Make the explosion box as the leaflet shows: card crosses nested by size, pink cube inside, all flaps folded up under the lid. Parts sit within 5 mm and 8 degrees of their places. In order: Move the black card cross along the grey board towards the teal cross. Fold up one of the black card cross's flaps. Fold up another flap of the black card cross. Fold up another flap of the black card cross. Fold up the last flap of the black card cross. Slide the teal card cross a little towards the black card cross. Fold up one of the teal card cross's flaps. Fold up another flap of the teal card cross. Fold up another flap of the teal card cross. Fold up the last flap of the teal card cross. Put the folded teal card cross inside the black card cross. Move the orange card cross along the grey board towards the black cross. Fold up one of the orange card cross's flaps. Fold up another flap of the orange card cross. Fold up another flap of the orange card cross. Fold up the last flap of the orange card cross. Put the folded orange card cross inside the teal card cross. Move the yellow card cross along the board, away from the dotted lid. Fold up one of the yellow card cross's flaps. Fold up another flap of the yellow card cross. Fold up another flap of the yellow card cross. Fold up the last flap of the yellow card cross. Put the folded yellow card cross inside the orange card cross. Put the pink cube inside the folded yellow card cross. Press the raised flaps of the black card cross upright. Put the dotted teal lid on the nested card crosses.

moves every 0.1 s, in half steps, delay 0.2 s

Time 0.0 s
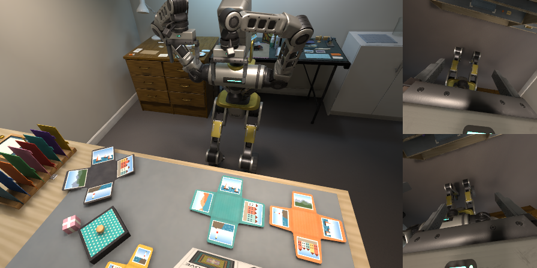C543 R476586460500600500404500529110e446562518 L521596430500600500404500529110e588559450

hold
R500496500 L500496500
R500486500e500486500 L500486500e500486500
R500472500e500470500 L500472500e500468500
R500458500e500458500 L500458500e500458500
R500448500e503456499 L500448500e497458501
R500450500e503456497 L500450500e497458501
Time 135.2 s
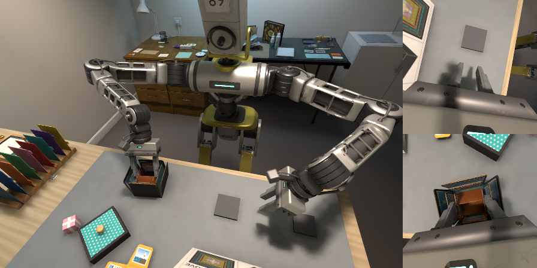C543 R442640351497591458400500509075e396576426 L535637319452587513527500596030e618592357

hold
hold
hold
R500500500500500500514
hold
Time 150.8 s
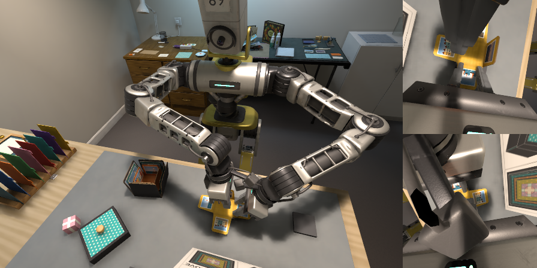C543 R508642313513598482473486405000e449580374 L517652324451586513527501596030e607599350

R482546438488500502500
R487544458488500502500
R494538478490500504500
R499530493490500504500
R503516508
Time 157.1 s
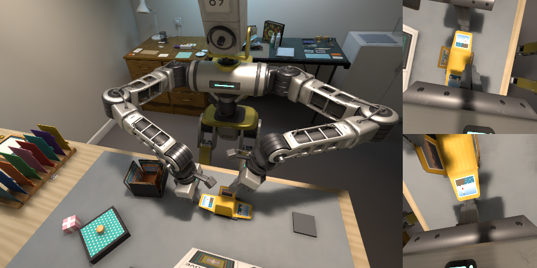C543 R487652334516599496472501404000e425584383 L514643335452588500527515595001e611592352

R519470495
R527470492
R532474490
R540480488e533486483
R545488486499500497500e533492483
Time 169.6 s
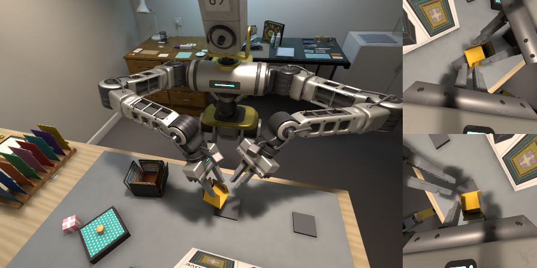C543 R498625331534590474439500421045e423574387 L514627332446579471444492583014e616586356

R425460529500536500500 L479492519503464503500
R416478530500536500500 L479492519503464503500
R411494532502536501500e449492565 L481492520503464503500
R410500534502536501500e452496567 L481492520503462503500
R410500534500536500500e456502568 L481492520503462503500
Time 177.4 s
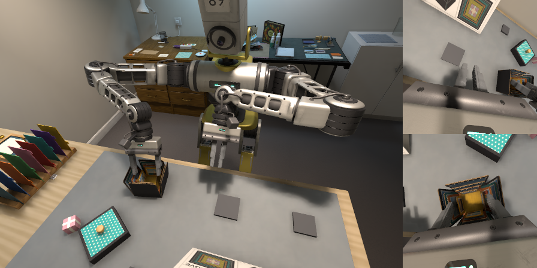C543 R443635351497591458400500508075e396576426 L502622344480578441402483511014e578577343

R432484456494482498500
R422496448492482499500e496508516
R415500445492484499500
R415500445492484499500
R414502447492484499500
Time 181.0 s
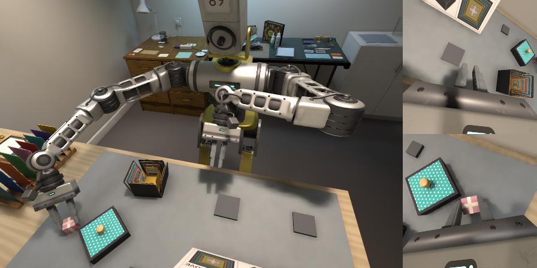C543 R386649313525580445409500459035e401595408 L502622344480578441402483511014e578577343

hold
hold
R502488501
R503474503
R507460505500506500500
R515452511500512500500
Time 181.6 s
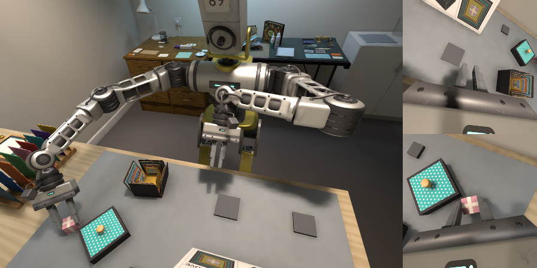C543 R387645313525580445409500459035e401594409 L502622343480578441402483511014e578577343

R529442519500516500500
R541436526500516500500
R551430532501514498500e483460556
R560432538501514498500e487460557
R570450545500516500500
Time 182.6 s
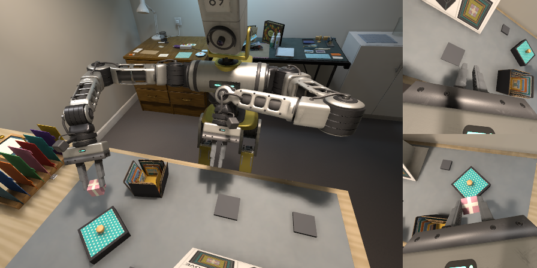C543 R416623332509580440401500485035e393581435 L502622344480578441402483511014e578577343

R582500552501514498500
R574500546501514498500e502486501
R562502539501516498500
R551500532500516500500
R537500524500516500500
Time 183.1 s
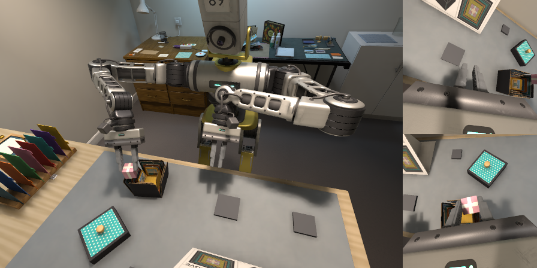C543 R436623346500580440400500500035e393579437 L502622344480578441402483511014e578577343

R526500515501514498500
R514500508501508498500
R506500502
hold
hold
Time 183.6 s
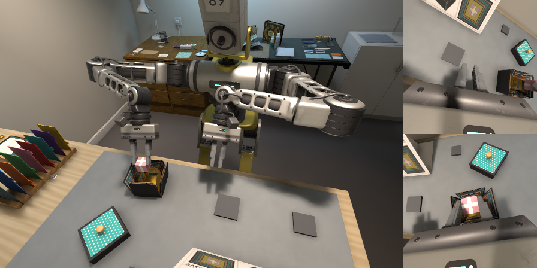C543 R443623350495580440400501510035e394577433 L502622344480578441402483511014e578577343

R500514500
R499530502
R499544502
R499552502
R500556500
R500556500
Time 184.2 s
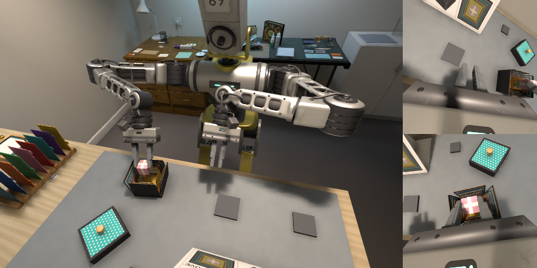C543 R442630350495580440400501509035e393580433 L502622344480578441402483511014e578577343

R500552500e503510488
R500544500
R500532500
R499524502
R499514502
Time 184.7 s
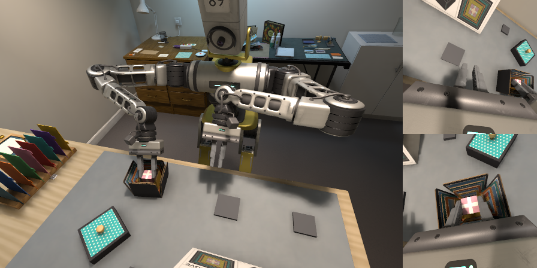C543 R443643350495580440400501510035e393584430 L502622344480578441402483511014e578577343

R500510500
hold
R500510500503500499510
R500508500503500499505
hold
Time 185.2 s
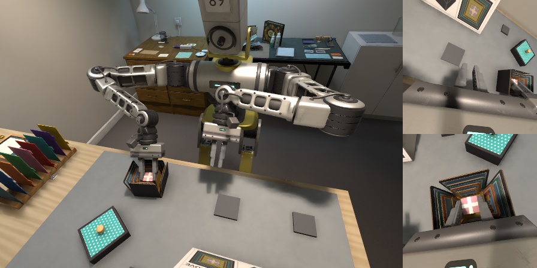C543 R442645350494580440400500509035e393584430 L503622344480578441402483511014e578577343

hold
hold
hold
R502496501
R502482501 L496500500
R500462500 L480504502e476494501
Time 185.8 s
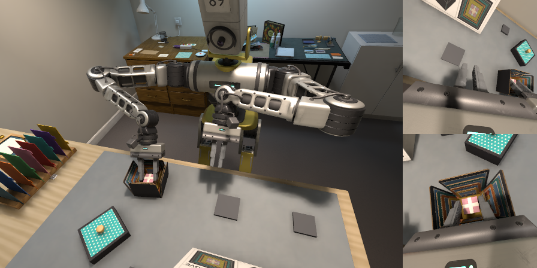C543 R443645350494580441400499509040e394584430 L502622344480578441402483511014e578577343

R500446500 L461508505e456494501
R498440499 L439512507
R494442500 L423516509
R475454503498500495500 L411518510500498500500
R452470506498500490474 L407518511
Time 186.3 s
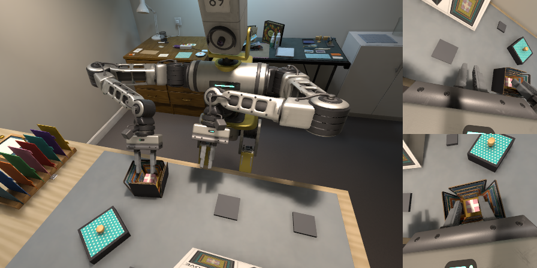C543 R442632350494580441400500509040e393580433 L490625345480579441402483511014e565577344

R429488509498502488500 L415518512e422506520
R419500507498500488500 L431514510
R423506507498500488500 L450510505
R436504508498500488500 L465506505
R455502505500500489500 L482504501
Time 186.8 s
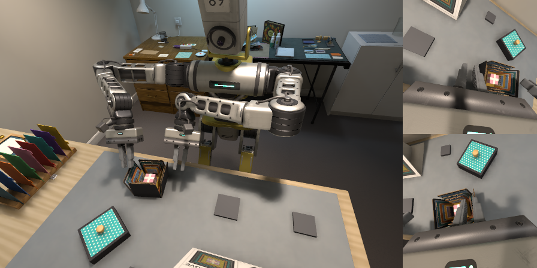C543 R423629352503579439401512510014e392587450 L469629347481579441402483509014e545580348

R469502502500502489500
R484502502
R495502502499500497500
hold
hold
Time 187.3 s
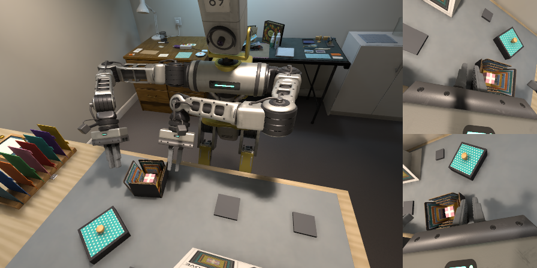C543 R417629353508579439402518510014e392590455 L468629347480578441402483510014e543580349

R501516498 L499514502
R501530498 L497530501
R504536500 L493536501
R513532499 L486532503
R523520497 L477520503
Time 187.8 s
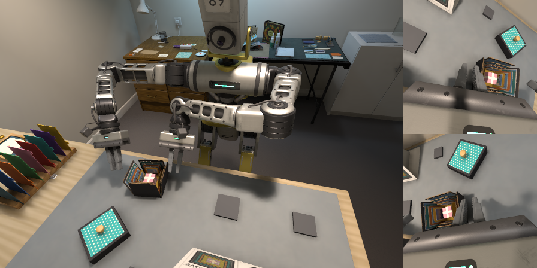C543 R418635352508579439402518510014e392590455 L466635347481578441402483510014e542583349

R529510497 L471510503
R534504497 L468504504
R531500498 L470502505
R525500497 L474500504
R520500498 L480500502e485492511
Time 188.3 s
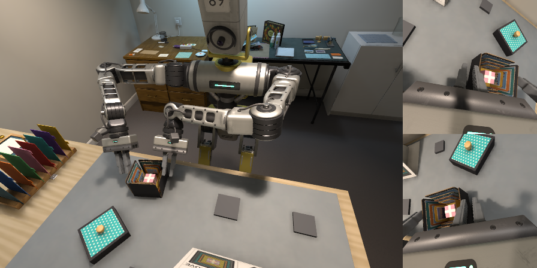C543 R425637352508579439402518510014e392589451 L460637348481578441402483510014e536586352

R513500499e499490491 L488500502e493496506
R503500499 L497498501e500500500
R489498500 L512498498e509496495
R477500503 L523500497
R466500503 L532500496
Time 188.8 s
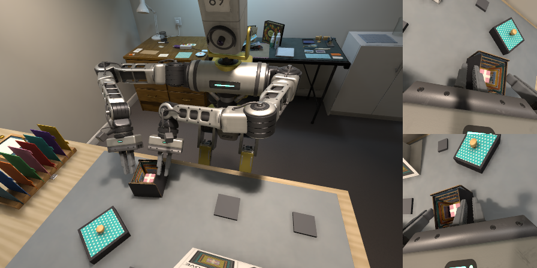C543 R427637351508579439402518510014e392588450 L458637349480578441402483510014e534585353

R464500504 L535500495
R477500503 L523500497
L509500499
R498500499
hold
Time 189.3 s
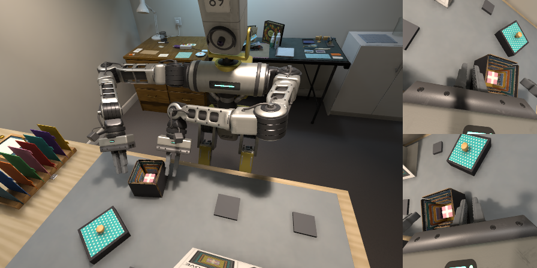C543 R420637352508579439402518510014e392590454 L464637348480578441402483510014e540584350

R498498499 L503498499
R494484500506504502500 L509484499
R485468494509506504500 L520470500
R482468471511508505500 L541472506
R482480445511508505536 L562486513
R487496423511508505500e507456405 L577504519e554492479
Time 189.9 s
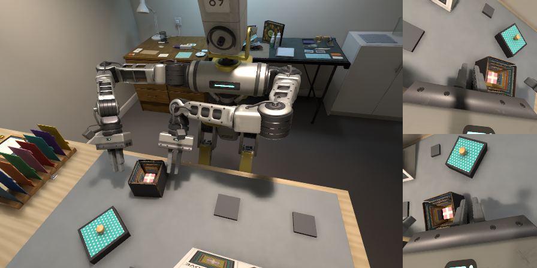C543 R418632350504582443402515515014e392587449 L469632348480578441402483510014e544582348

R490508411511508505500 L582518521
R491512407511508505500 L575522523
R494516406511508505500 L561520519
R494516406511508505500 L544516514
R492516410511508505500 L531510509
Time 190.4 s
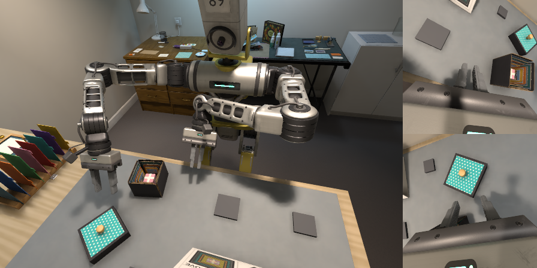C543 R415633326497588452403509523050e397578422 L488636354480578441402482510014e557582344

R494516422511508505500e549498410 L516506504
R494516437509508504500e547500424
R494518456509508504500
R497520477509506504500
R498512488505504504500
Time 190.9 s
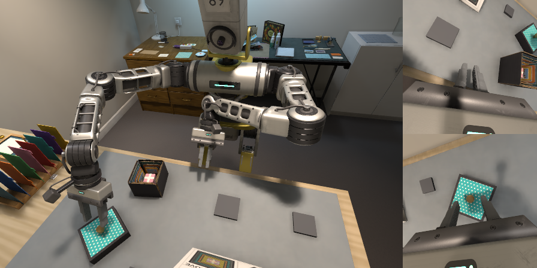C543 R414638307490592463405502531050e409578399 L492637355480578441402483510014e559583343

R499504497
hold
R500500500500500500500
R500500500
R500502500
R500512500
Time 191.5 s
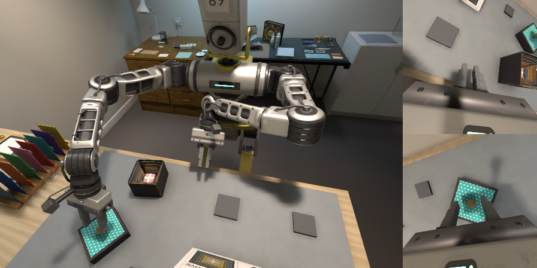C543 R414639306488593465405500532050e411579396 L492637355480578441402483510014e559583343

R500522500
R500528500
R500528500
R500522500
R500516500
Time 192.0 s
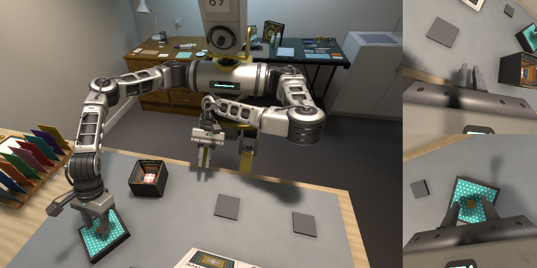C543 R414645306488593465405500532050e411582396 L492637355480578441402483510014e559583343

hold
hold
hold
R500500500500500500476
hold
hold
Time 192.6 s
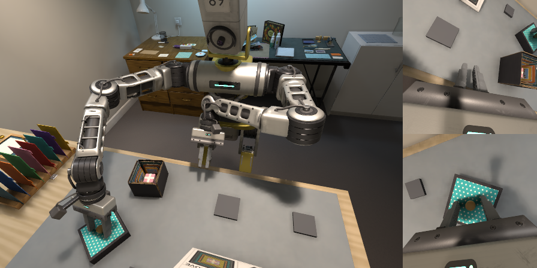C543 R414647306488593465405500532050e411583396 L492637355480578441402483510014e559583343

hold
R500500500500500500486
hold
hold
hold
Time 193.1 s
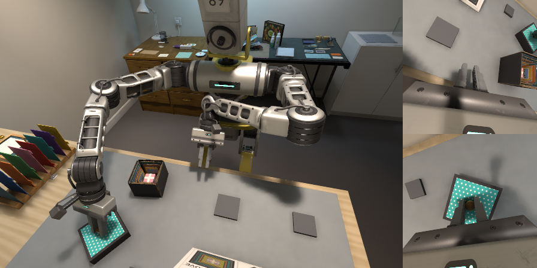C543 R414647306488593465405500532020e411583396 L492637355480578441402483510014e559583343

R500498500500500500490
hold
hold
R500500500
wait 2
R500490500
R501478503500498500500
R504464506500490500500
R507454509500482500500
R511444515500478500500e489472521
R516436524500478500500e487466527
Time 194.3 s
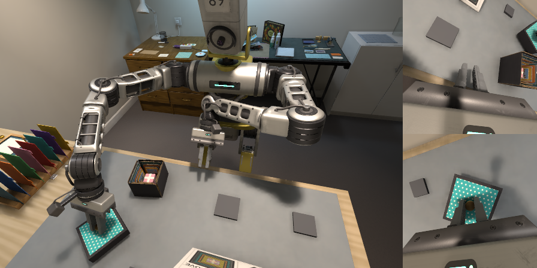C543 R414640307491593464403500526020e410580398 L492637355480578441402483510014e559583343

R522426531500478500500
R526424537500478500500
R531430545501478498500
R536444554503478499500
R545466564502478501500
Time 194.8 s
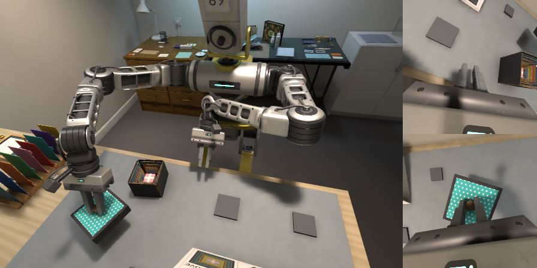C543 R421621316498593462400500505020e405572407 L492637355480578441402483510014e559583343

R550488571500478500500e476494553
R551498576501478498500e478498553
R551500576501478498500e479504550
R550502571501476498500e482508542
R545502564501476498500e486506538
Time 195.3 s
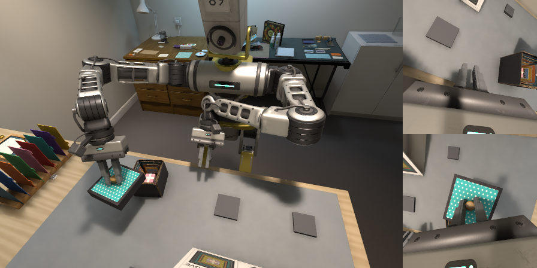C543 R432616333505593463401500487020e399571421 L492637355480578441402483510014e559583343

R538500553502478501500
R532500544502478501500
R524500532501478498500
R514502523501480498500
R508502512500486500500
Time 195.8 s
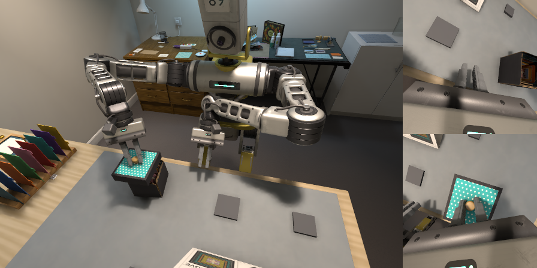C543 R442616348513593465406500466020e396573428 L492637355480578441402483510014e559583343

R503500503
hold
hold
R505508493508500506500
R510518487514500512500
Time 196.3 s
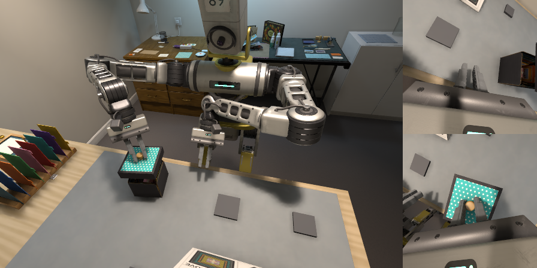C543 R443617350516593466409500458020e396573429 L492637355480578441402483510014e559583343

R513522484516500513500
R510522487512500512500
R505520493
R501520498
R499516502
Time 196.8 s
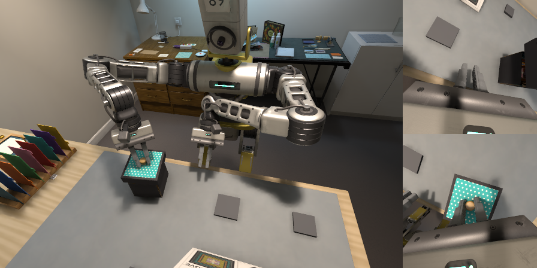C543 R446621347507597477409496458020e400570419 L492637355481578441402483510014e559583343

R498512504
R494506508
R490502513
R490500513
R491500511
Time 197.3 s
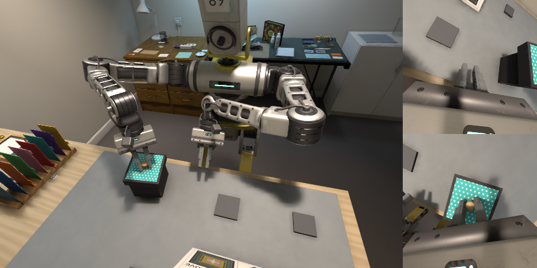C543 R445625349507597476409496458020e399572421 L492637355480578441402483510014e559583343

R492502508496500494500
R493506506489500489500
R496510505486500488500
R498510504485500489500
R503514499490500494500
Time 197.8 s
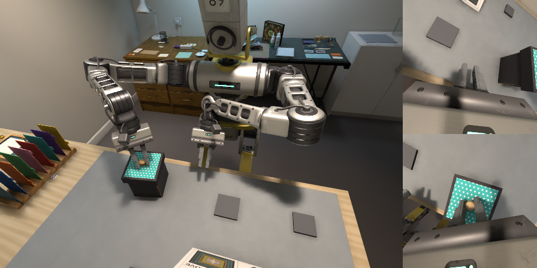C543 R443626351512595472409499458020e395576428 L492637355480578441402483510014e559583343

R505516493
R504518495e502496494
R501518498
R500514500
R500512500
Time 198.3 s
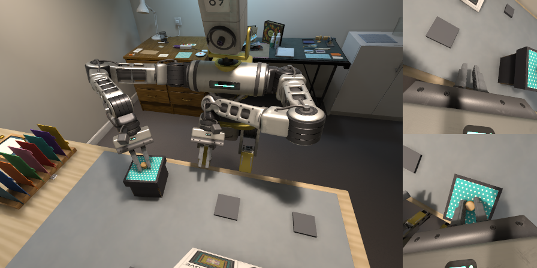C543 R443630351516593466409500458020e395577429 L492637355480578441402483510014e559583343

R500510500
R500506500
hold
R500500500500500500518
hold
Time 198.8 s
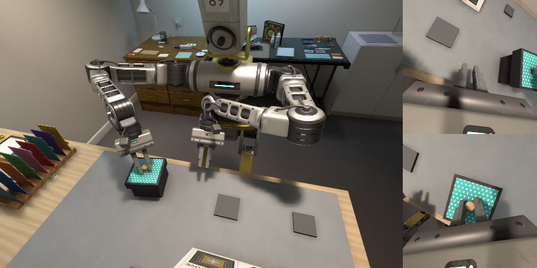C543 R443632350516593466409500458020e395578429 L492637355480578441402483510014e559583343

hold
hold
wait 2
R499486502
R498472504
R498456506
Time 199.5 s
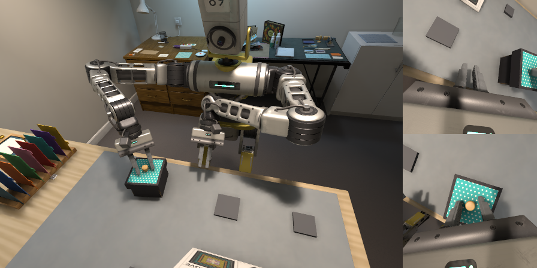C543 R443631351516593466409500458038e395578429 L492637355480578441402483510014e559583343

R498444506
R495434507
R495430507
R497434507
R498440506e506476502
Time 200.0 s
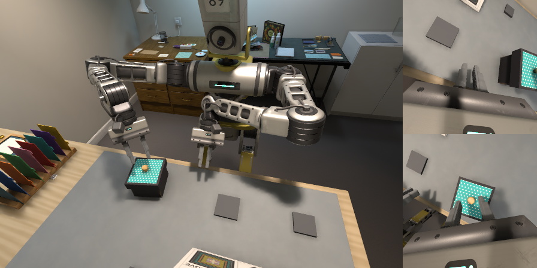C543 R442616352516593466409500458038e395574431 L492637355480578441402483510014e559583343

R498452506e506478502
R498466504
R499484502
hold
hold
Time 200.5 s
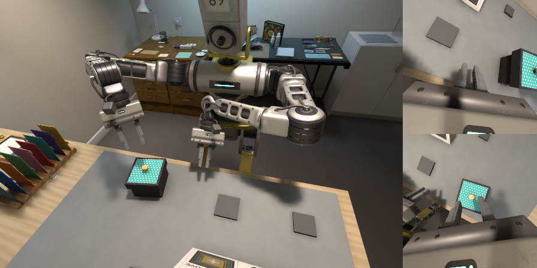C543 R442605354516593466409500458038e396570432 L492637355480578441402483510014e559583343

hold
hold
hold
hold
hold
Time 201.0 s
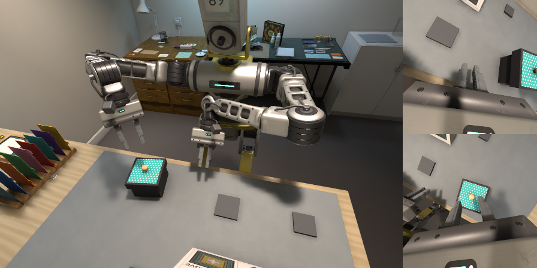C543 R442605353516593466409500458038e396570432 L492637355480578441402483510014e559583343

hold
hold
hold
hold
hold
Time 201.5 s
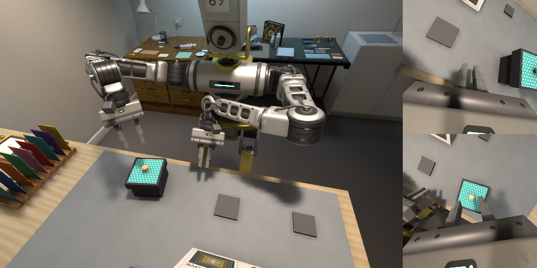C543 R442605353516593466409500458038e396570432 L492637355480578441402483510014e559583343

done
